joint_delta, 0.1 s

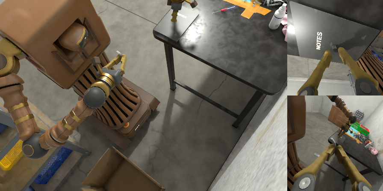R joints 55 33 121 118 112 51 -54, 332 57 979, -28 92 -28, 93 33 16, 2. L joints 118 95 46 114 -92 -82 -130, 289 467 795, -15 -8 -99, 49 -87 0, 20. Torso joints 334. Camera 791 -197 1681, -37 23 -90, 78 60 -17

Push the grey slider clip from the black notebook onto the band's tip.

R500500500500500500500499 L488487484490499525487500
